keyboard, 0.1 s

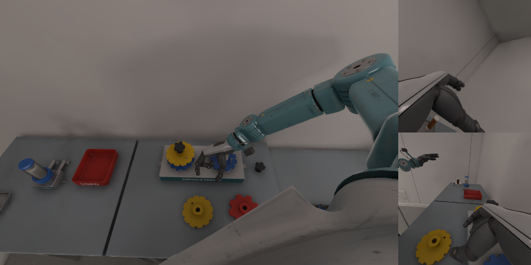R 30 590 288, -19 80 -56, -95 0 32, 35, tips 15 12 124, 15 81 126, 6 43 74. L -492 406 49, -12 -13 98, 94 29 15, 96, tips 15 12 123, 21 -106 124, 4 -106 125. Base. Head -28 51. Camera 1548, 0 78 63, 100 0 0

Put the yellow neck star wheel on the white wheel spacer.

R> a6 f4 s8 i1 q7 x1
